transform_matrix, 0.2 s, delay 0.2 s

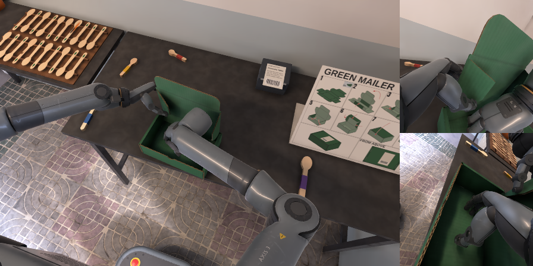R 566 7 807, -7 -20 -98, 33 92 -21, 65, tips 17 6 123, 28 90 124, 6 87 125, -16 87 121. L 658 74 917, -5 -87 -50, -97 15 -16, 44, tips 17 -12 123, 26 -72 125, 6 -74 124, -15 -73 121. Base. Camera 209 -184 1659, 45 15 -88, 32 -95 0
right matrix: -0.943 0.327 -0.068 0.566 0.334 0.922 -0.197 0.007 -0.002 -0.209 -0.978 0.807; gripper: 0.065; thumb: 0.017 0.006 0.123; index: 0.028 0.090 0.124; middle: 0.006 0.087 0.125; ring: -0.016 0.087 0.121
left matrix: -0.217 -0.975 -0.050 0.658 -0.478 0.151 -0.866 0.074 0.851 -0.164 -0.498 0.917; gripper: 0.044; thumb: 0.017 -0.012 0.123; index: 0.026 -0.072 0.125; middle: 0.006 -0.074 0.124; ring: -0.015 -0.073 0.121
base: 0.000 0.000 0.000

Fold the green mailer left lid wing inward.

right matrix: -0.941 0.328 -0.080 0.566 0.337 0.913 -0.229 0.004 -0.002 -0.243 -0.970 0.795; gripper: 0.069; thumb: 0.017 0.007 0.123; index: 0.029 0.096 0.124; middle: 0.006 0.088 0.125; ring: -0.017 0.087 0.121
left matrix: -0.200 -0.978 -0.064 0.659 -0.478 0.154 -0.865 0.069 0.855 -0.142 -0.498 0.912; gripper: 0.037; thumb: 0.017 -0.013 0.124; index: 0.026 -0.064 0.125; middle: 0.006 -0.067 0.124; ring: -0.015 -0.064 0.121
